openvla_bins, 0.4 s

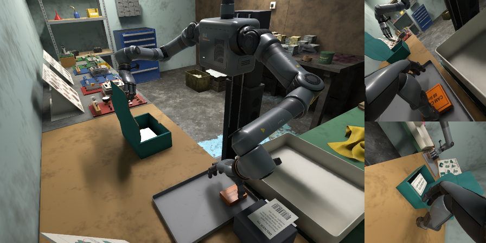R -291 -133 1116, -23 92 32, 56 39 -73, 42, tips 17 17 124, 26 76 125, 6 76 125, -15 76 121. L 162 217 724, 2 84 54, 48 46 -74, 96, tips 17 11 121, 29 -108 121, 6 -111 122, -18 -109 120. Base. Camera 597, -5 -86 -50

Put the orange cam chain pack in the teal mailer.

128 128 128 128 128 128 111 128 128 128 128 128 128 128 128 128 128 128 128 134 132 117 124 129 127 242 128 120 132 127 138 132 128 140 130 129 138 129 128 128 128
